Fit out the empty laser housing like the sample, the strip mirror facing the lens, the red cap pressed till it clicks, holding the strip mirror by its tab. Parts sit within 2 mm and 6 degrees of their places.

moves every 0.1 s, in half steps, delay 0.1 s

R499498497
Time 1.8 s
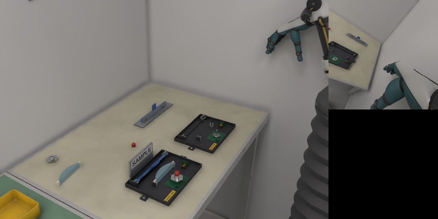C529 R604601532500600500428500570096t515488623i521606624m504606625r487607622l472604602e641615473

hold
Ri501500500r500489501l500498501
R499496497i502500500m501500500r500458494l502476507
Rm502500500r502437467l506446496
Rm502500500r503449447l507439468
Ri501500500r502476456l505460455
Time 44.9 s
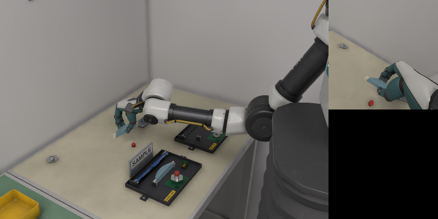C529 R468649494476596514428473564014t515530624i523560625m506560625r490543556l478541551e573614438

R601484519509494505500
R605488520507494498500
R602492522506494494500
R604496522505494491500
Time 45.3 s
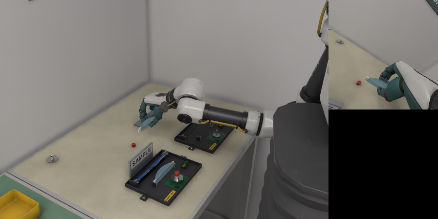C529 R487647498472594519427467559014t515530624i523560625m506560625r490543556l478541551e591617442

R602500522505494491500
R602504522504494493500
R600506523500494492500
R588508521492496487500
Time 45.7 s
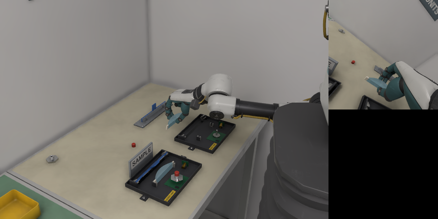C529 R512647503477595521422469554014t515530624i523560625m506560625r490543556l478541551e621610457

R572510518482496484500
R556512516478496485500
R544514514479496487500
R536516511484496491500
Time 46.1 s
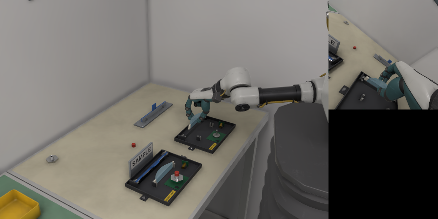C529 R527650507486599508418484555014t515530624i523560625m506560625r490543556l478541551e633595473

R531518508487496494500
R520516504
R510514501
R504510499500500500500
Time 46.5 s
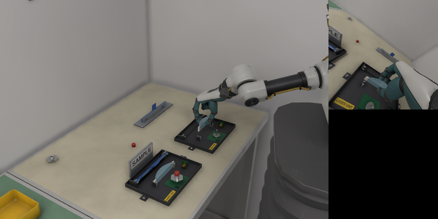C529 R533654508489599500416491554014t515530624i523560625m506560625r490543556l478541551e635590477

hold
R498500499
hold
hold
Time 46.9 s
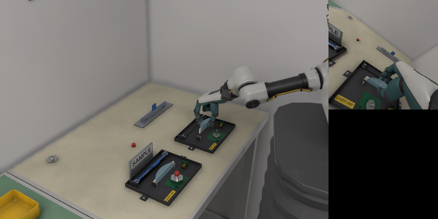C529 R534656508489599500416491554014t515530624i523560625m506560625r490543556l478541551e635590477

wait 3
R496498499
R494498498
hold
hold
